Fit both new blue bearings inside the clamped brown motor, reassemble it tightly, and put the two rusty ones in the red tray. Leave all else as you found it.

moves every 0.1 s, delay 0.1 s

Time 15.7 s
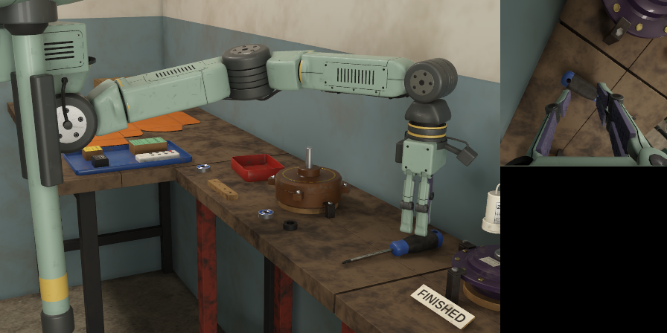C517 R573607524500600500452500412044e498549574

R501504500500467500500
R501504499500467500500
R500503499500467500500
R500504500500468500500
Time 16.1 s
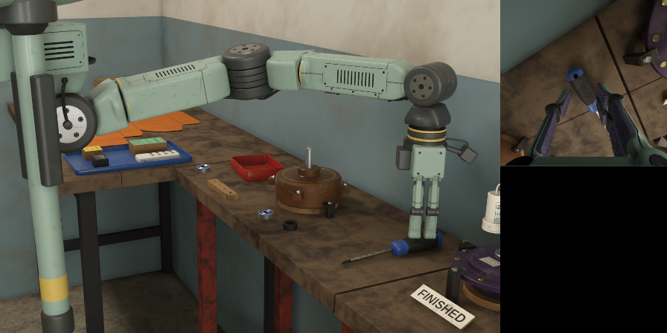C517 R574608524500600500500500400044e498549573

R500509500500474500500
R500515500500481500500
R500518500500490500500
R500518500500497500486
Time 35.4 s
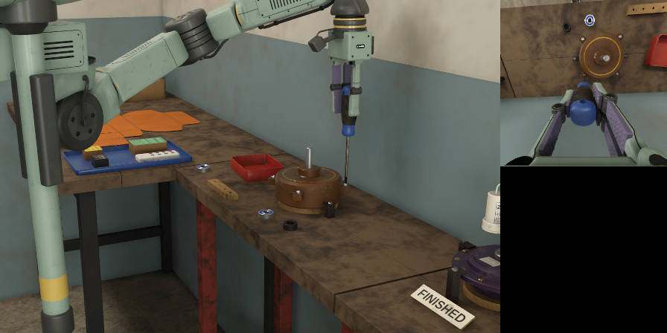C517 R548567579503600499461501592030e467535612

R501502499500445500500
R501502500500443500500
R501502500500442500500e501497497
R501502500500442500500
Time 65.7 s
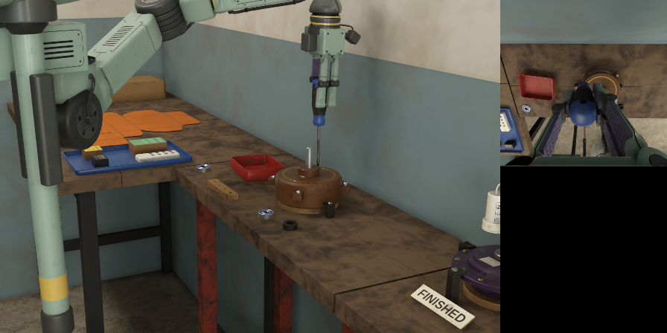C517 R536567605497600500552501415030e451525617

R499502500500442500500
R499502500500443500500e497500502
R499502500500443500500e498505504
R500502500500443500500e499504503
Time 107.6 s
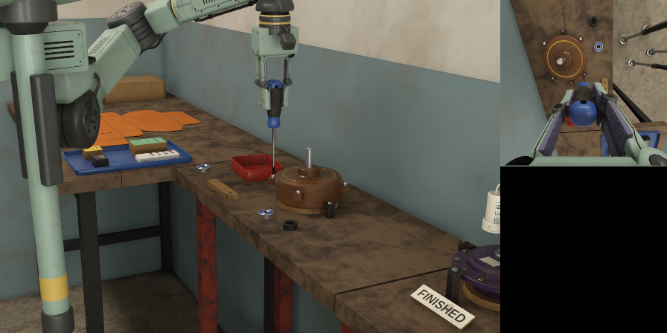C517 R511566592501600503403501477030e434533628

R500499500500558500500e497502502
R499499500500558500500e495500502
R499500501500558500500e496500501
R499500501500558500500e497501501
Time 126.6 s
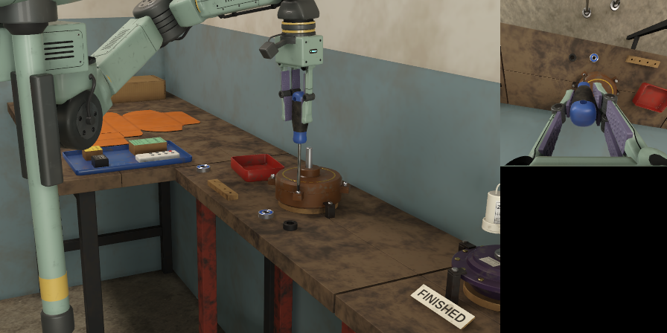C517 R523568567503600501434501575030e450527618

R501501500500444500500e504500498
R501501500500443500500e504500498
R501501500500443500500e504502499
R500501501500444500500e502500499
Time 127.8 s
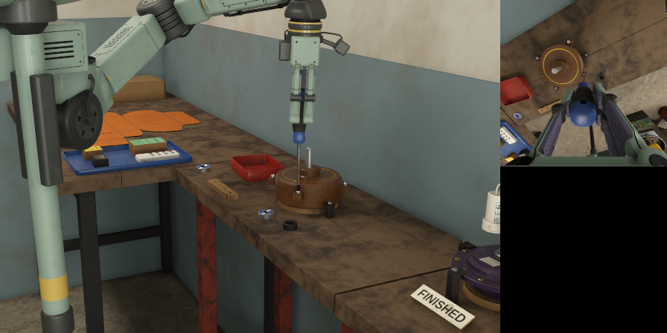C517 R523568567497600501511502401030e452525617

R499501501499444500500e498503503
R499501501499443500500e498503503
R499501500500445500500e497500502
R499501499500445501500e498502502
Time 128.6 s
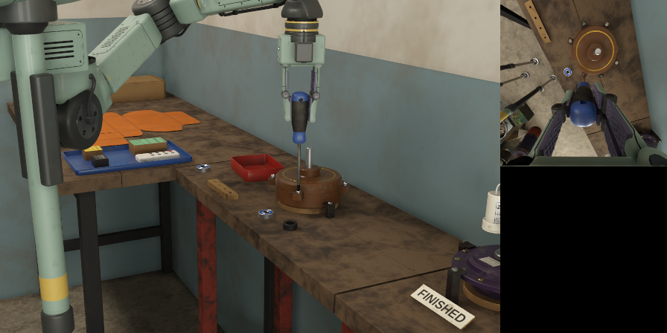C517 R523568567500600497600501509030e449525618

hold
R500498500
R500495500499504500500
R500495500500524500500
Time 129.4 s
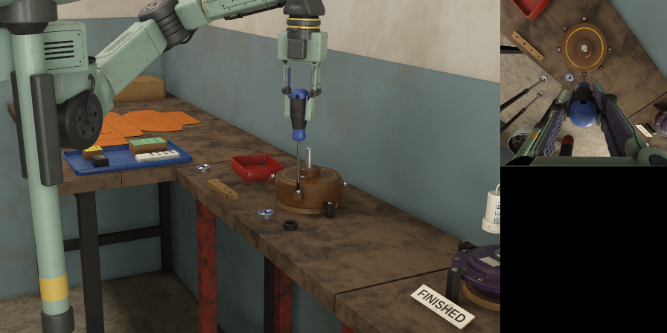C517 R523566567498600498590501456030e453530619

R501500499500559500500
R500499500501557500500e502498498
R500500500501558500500e501498499
R500499499500557500500e498494499
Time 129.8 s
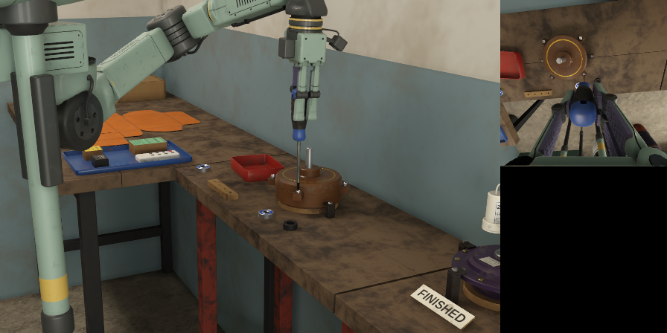C517 R523566567497600501524501403030e457534618

R500500499499557500500e500500500
R500500500500558500500e498498500
R500500499500557500500e500503501
R499499499500558500500e498499501
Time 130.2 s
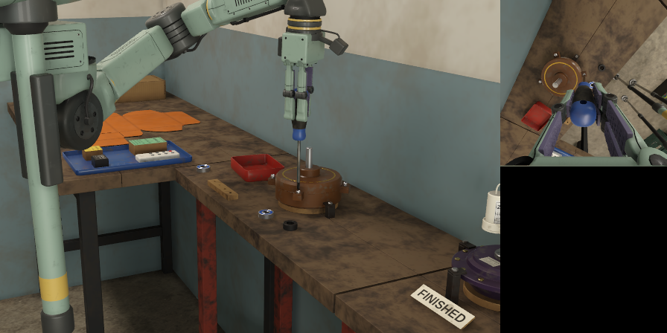C517 R523566567498600503442501419030e456533618

R499500499500558500500e499503502
R500500500500557500500e496499502
R500500500500558500500
R499499500500558500500e497500502
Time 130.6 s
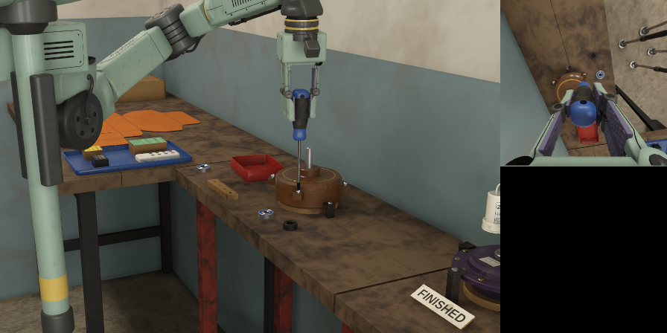C517 R523566567501600503400501491030e455534619

R499500500500558500500e496499502
R499500500500558500500e496498501
R499500500500558500500e499504502
R500500501500557500500e499502501
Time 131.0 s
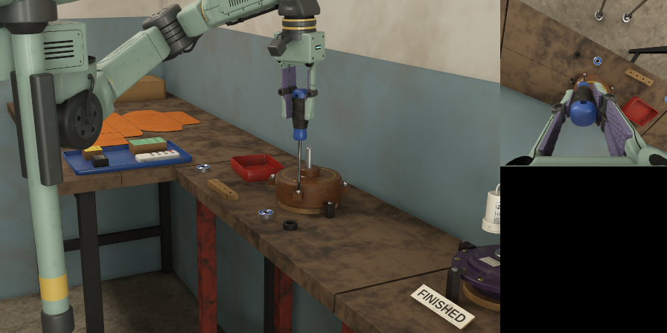C517 R523566567503600501429502571030e454534620

R500500501500555500500e499501501
R500503500501534500500
R500505500501509500500
R500505499500478500500
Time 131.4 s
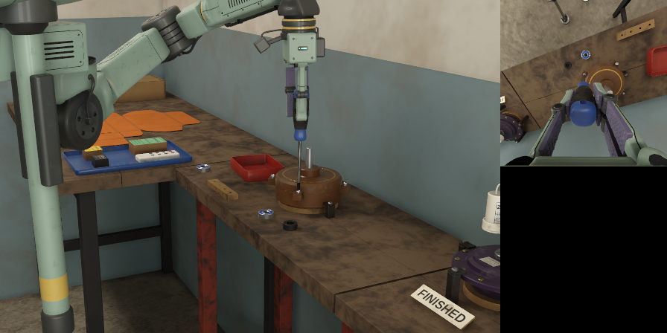C517 R523567567503600499493501600030e454535621

R500502499499455500500e489480497
R500501499500444500500
R501501499500442500500e493481494
R501501500500441500500e499492496
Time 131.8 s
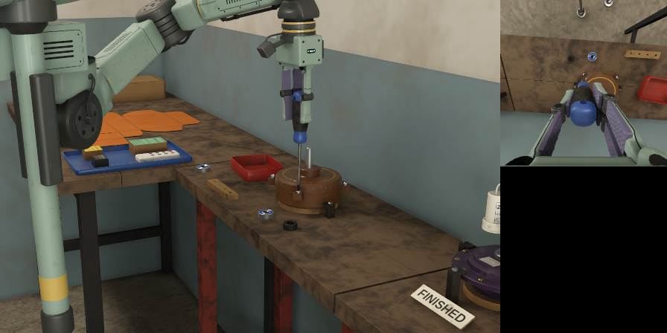C517 R523568567503600501443501582030e451528619

R501501500499442500500e503499498
R501502500499442500500e502498498
R501501500500443500500e503501499
R501501500500442500500e502498498
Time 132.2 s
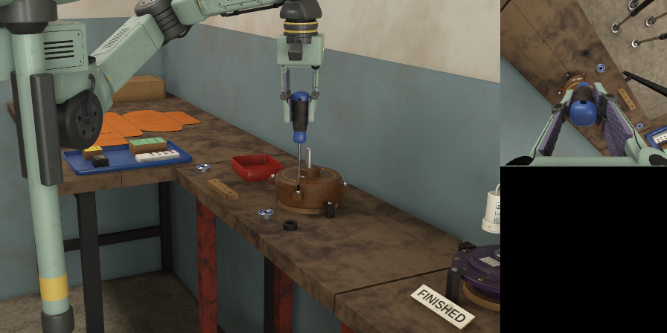C517 R523568567502600503400501509030e451526617

R501501501500442500500e502501499
R500501501500442500500e501500499
R500502501500443500500e501502500
R500502501500442500500e501502501
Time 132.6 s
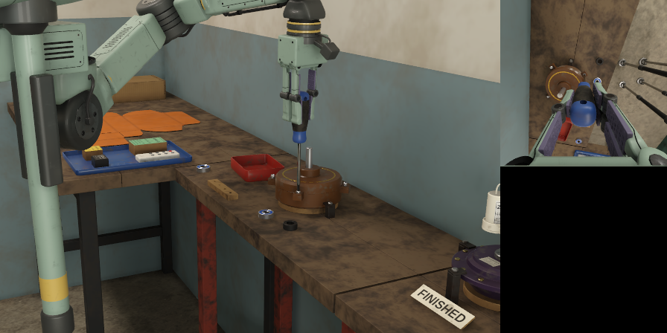C517 R523568567499600503428502430030e452525616

R500502501500443500500e500501501
R500502501500442500500e501504502
R499502501500442500500e499501501
R499501500500441500500e499503502
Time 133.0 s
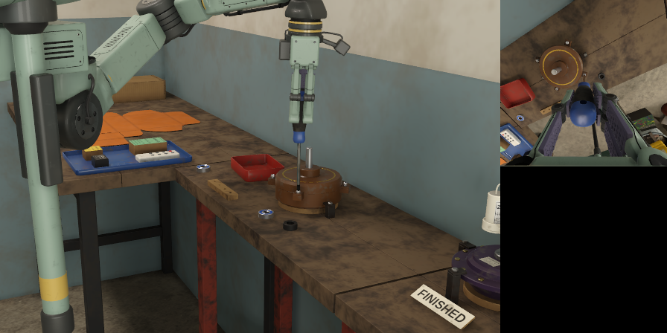C517 R523568567497600501507501400030e452526617

R499501500500442500500e498502502
R499502500500442500500e498502502
R499502501499442500500e496499502
R499502500499441500500e497503503
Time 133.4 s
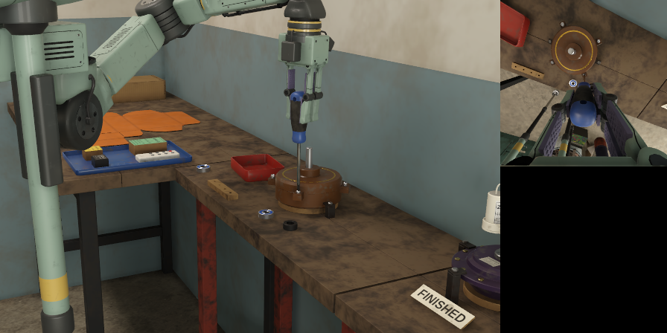C517 R523568567498600499580501441030e451526617

R500501500499446500500e497501502
R500502500500466501500
hold
R500502500500498500500
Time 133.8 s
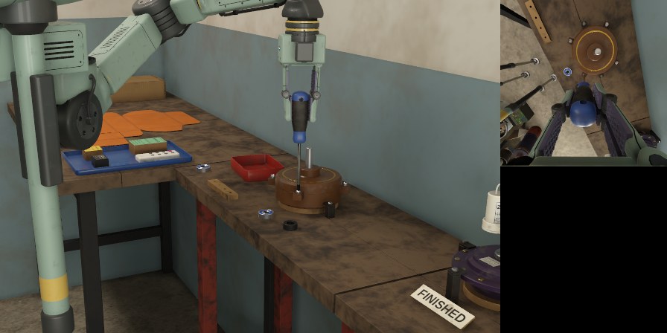C517 R523568567499600497600501509030e450525618

hold
hold
R500498500
R500495500500505500500
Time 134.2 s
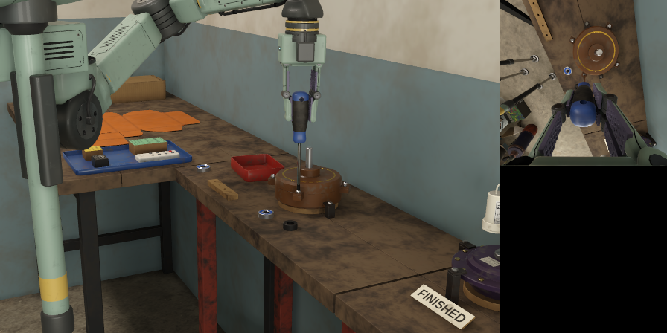C517 R523568567499600497599501511030e449525618

R500495500500525500500
R500498500500546500500
R501500500500556501500e516524504
R501500500500558501500
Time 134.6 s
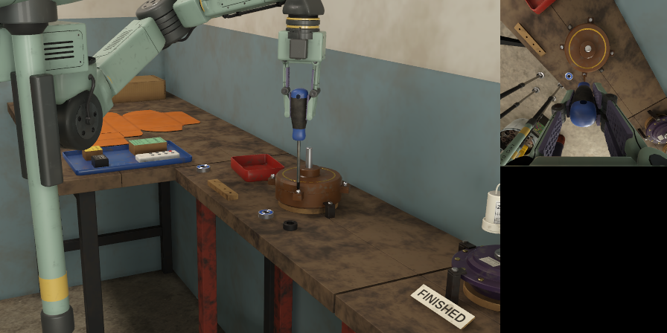C517 R523566567498600498594501465030e452528618

R501500500500557500500e509509499
R501500500500558500500e504503499
R500499499500558500500e501496498
R500500499500557500500
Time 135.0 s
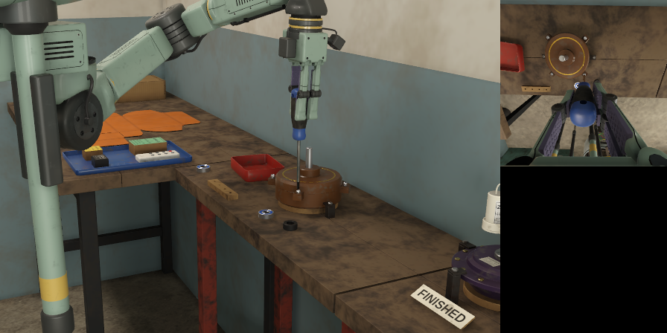C517 R523566567497600500535501406030e456534618

R500500499500558500500e499498499
R500500499500558500500
R500499500500559500500e498497500
R500500499500557500500e499500501
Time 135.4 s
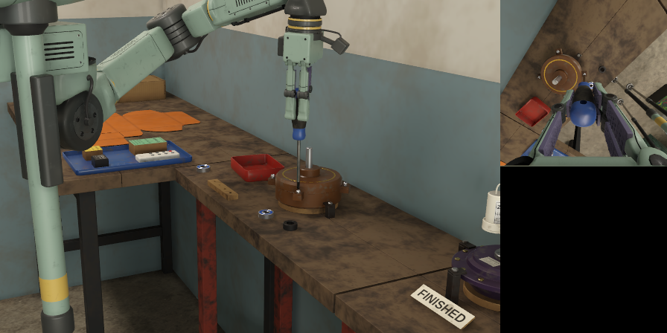C517 R523566567498600503451501413030e457534618

R500500499500558500500e497497501
R499500499500557500500e496499502
R499499500500558500500e495498502
R499500500500559500500e498503502
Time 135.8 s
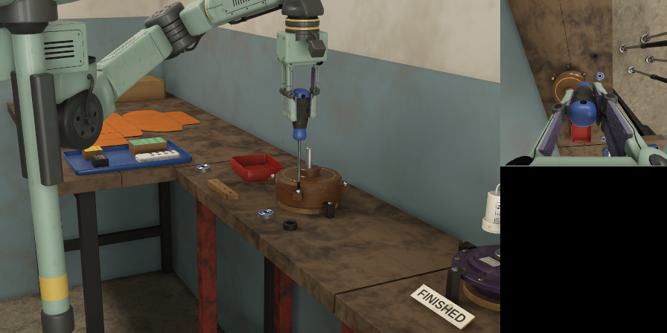C517 R523566566501600503402502481030e456533618

R499500500500558501500e498502502
R499500500500558501500e499503502
R500499500500558500500e497501502
R500500501500557500500e496499502
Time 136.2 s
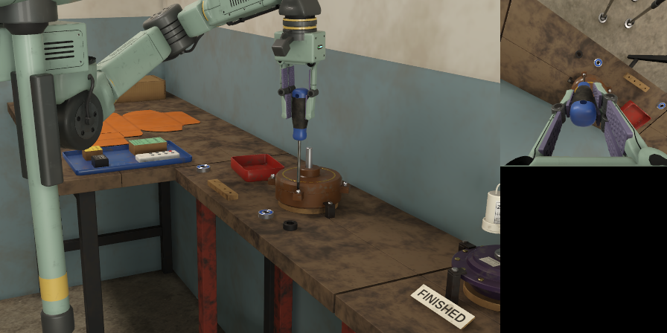C517 R523566566503600502422501563030e455534619

R499500501500558500500e498502502
R499500500500553500500e500504502
R500503500500533500500e498499501
R500505500500509500500e495493500
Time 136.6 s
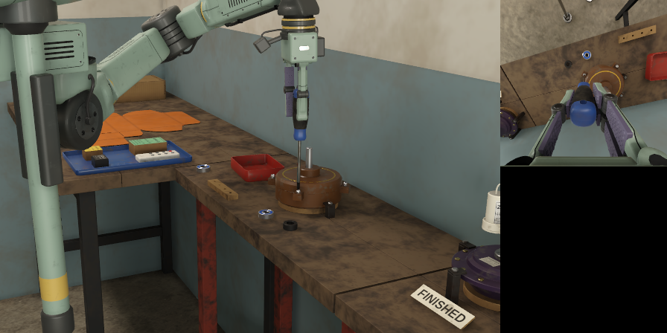C517 R522566567503600499490501599030e454535620

R500504500500478500500e493489498
R500502499500455500500e495488497
R501501499500445500500
R501501499500441500500e495483494
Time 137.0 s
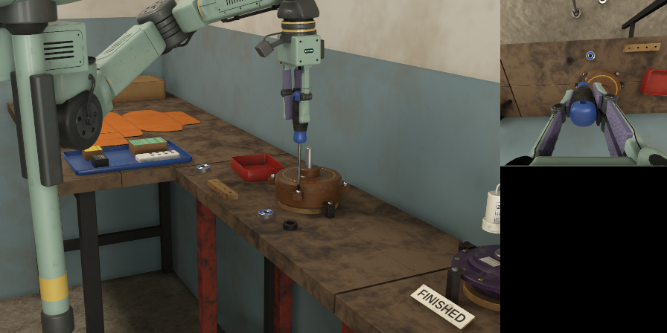C517 R523568567503600501452501588030e452531620

R501501500499441500500e498492496
R501501500499442500500e503500498
R501501500500442500500e503499498
R501501500500442500500e502498498
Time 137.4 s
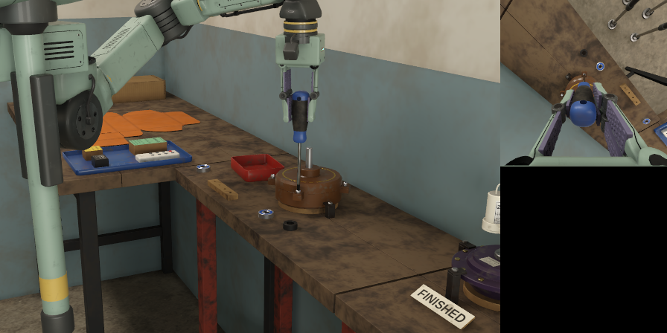C517 R523568567502600503402501520030e451526618

R500501501500442500500e500497498
R500501501500441500500e503501499
R500501501500442500500e502500499
R500501501500442500500e502502500
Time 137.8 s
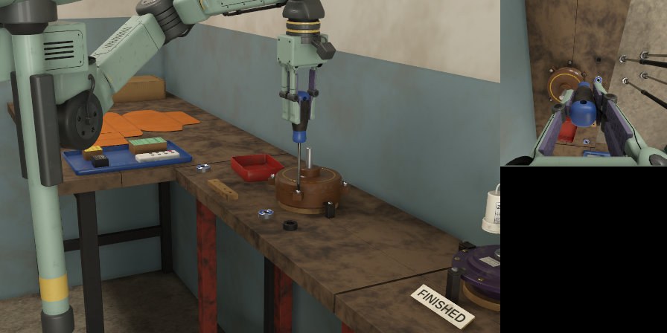C517 R523567567499600503421502438030e452525617

R500501501500441500500e500498499
R500501500500443500500e500500500
R500501500500442500500e500501501
R500501501500442500500e499501501
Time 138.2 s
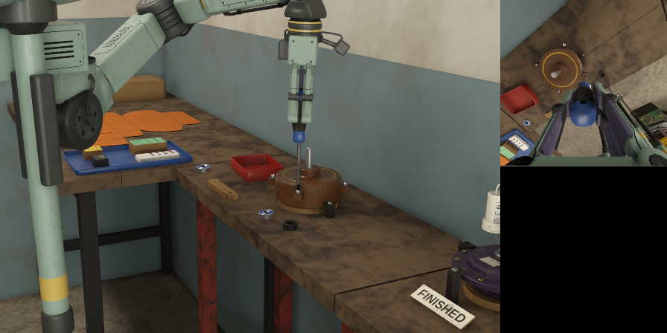C517 R523567567498600502496502400030e452525616

R500501501500442500500e499503502
R499501500500443500500e497500501
R499501500500441500500e497502503
R499501500500442500500e497502503
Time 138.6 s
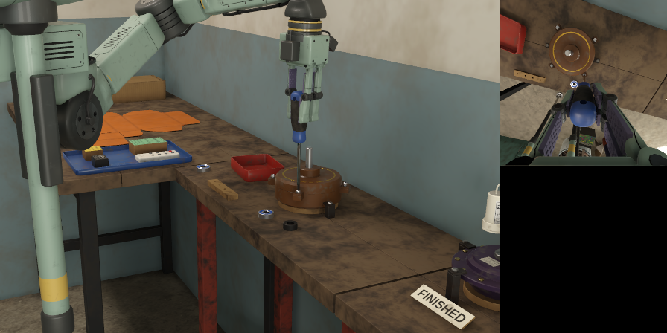C517 R523567567497600499573501432030e451525617

R499501500499441500500e498505504
R499501500500446500500e497501502
R500501500500467501500
hold
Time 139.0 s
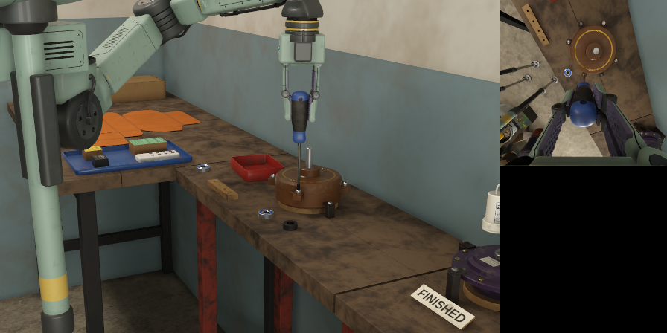C517 R523567567499600497600501506030e450526618

R500502500500498500500
hold
hold
R500498500
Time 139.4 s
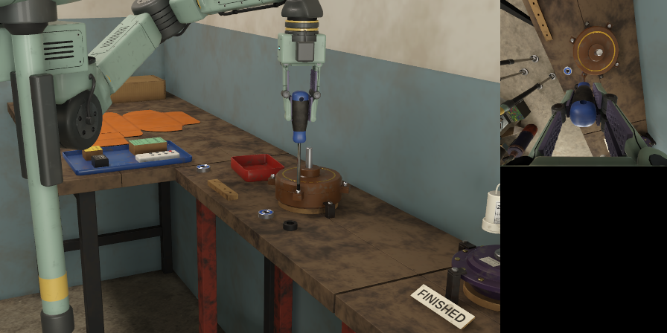C517 R523567567500600497599501512030e449525618

R500495500500505501500
R500495500500525500500
R501498500500546500500
R501500500500557500500
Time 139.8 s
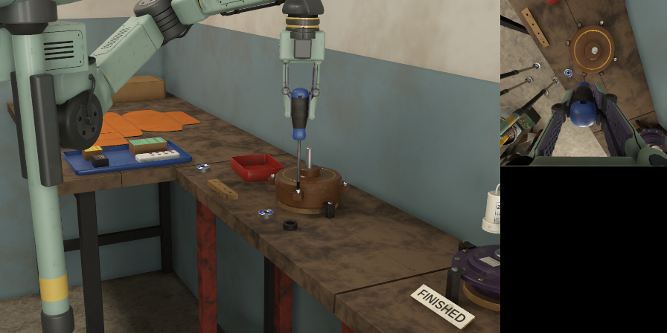C517 R523566567499600498599501486030e451526618

R501500500500558500500
R500500500500557500500e508509500
R500500500500558500500
R501499499500557500500e503499498
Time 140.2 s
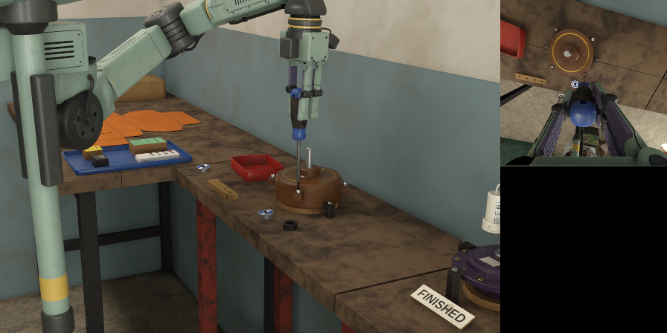C517 R523566567497600500554501416030e455533619

R501500499500559500500
R500499499500557500500e500497498
R500500499500558500500e498496499
R500499500500558500500e498495499
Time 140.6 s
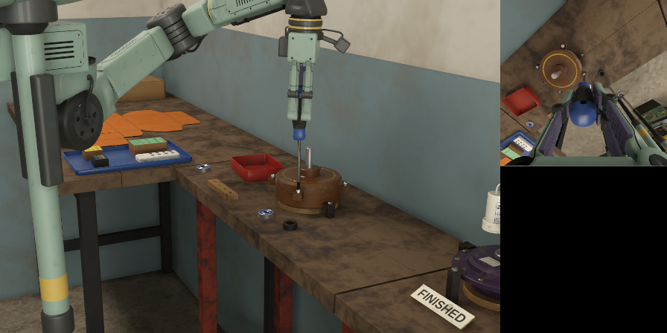C517 R523566567498600502471501404030e457534618

R499500500500558500500e499501501
R499500500500557500500e498500501
R499500499500558500500e499502502
R500500499500558500500e498500502
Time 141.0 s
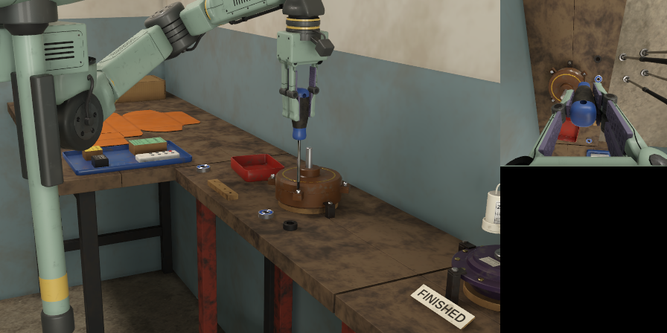C517 R523566567500600503409501460030e456533618

R500500500500558500500e498502502
R499500500500558500500e497502502
R499500500500558500500e498504503
R499499500500558500500e498502502
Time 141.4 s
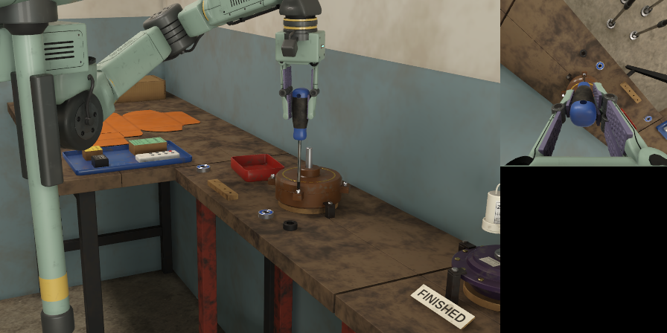C517 R523566567503600502410501544030e455534619

R499500500500558500500e496499502
R499500500500558500500e497501502
R500500501500555500500e500503501
R500503501500534500500e498500501
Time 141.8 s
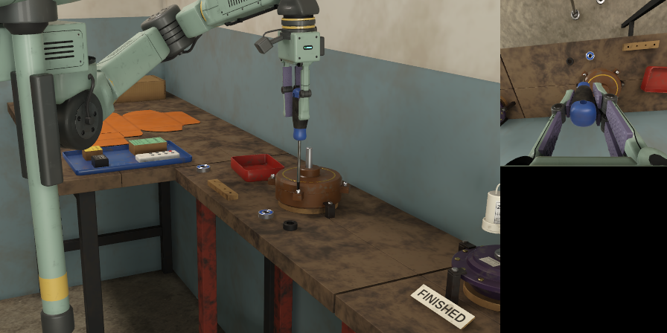C517 R522566567503600499474502597030e454535620

R500505500501509500500e495494500
R500504499501478500500e493486498
R500502499500454500500e494487497
R501501500499443500500
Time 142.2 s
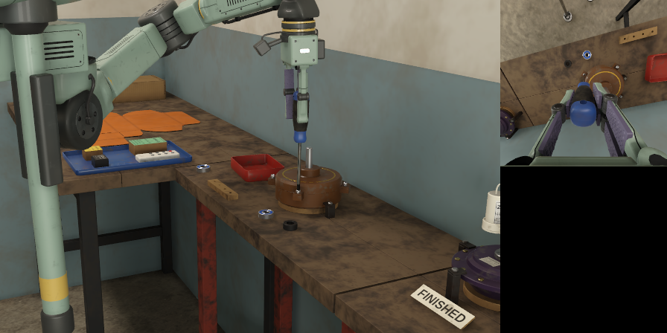C517 R523567567503600500471501596030e452532620

R501501500499442500500e495485495
R501501500500443500500e500492496
R501501499500442500500e501494496
R501501500500441500500e502497497
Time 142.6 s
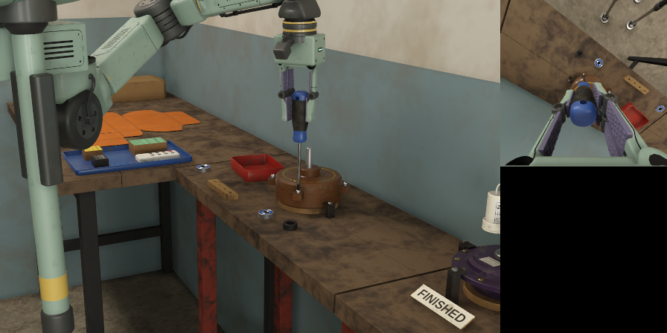C517 R523567567502600503409501540030e451527618

R501501500500442500500e503501499
R500501501500443500500e502499499
R500501501500443500500e503502500
R500501501500441500500e501500499
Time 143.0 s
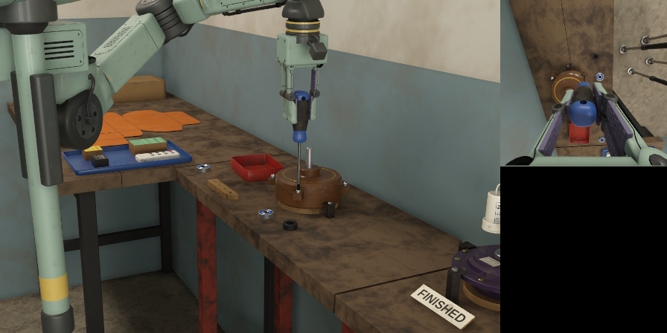C517 R523567567500600504410502456030e452525617

R500501501500442500500e502502499
R500501501500443500500e500498499
R500501501500443500500e500500500
R500501500500442500500e500501501
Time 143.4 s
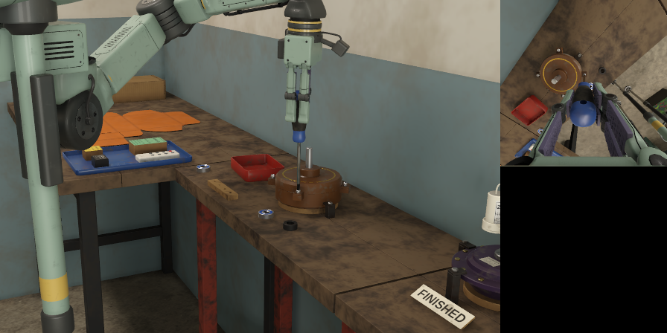C517 R523567567498600502476501403030e452525616

R500501500500443500500e499500501
R500501500500443500500e499503502
R499501501500442500500e497501502
R499501501500441500500e497503503
